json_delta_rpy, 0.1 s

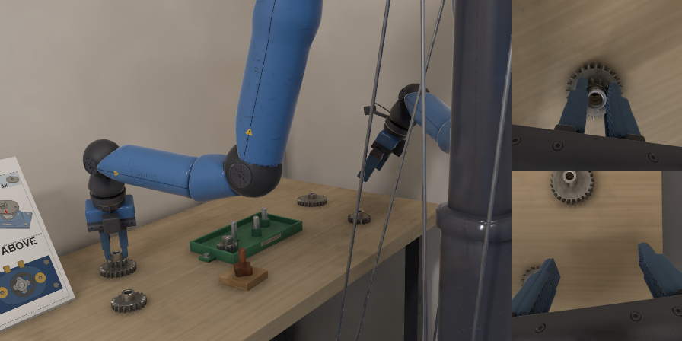R 431 -296 984, 49 18 -86, 42 -91 5, 94. L 495 392 925, 28 -11 -96, -35 -94 0, 24. Base. Camera -616 767 1375, 81 -54 -25, -56 -82 -5

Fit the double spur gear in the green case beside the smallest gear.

{"left": {"position": {"x": -0.1, "y": -1.4, "z": 7.0}, "rotation": {"roll": 0.0, "pitch": 0.0, "yaw": -0.5}, "grip": 0.00}}
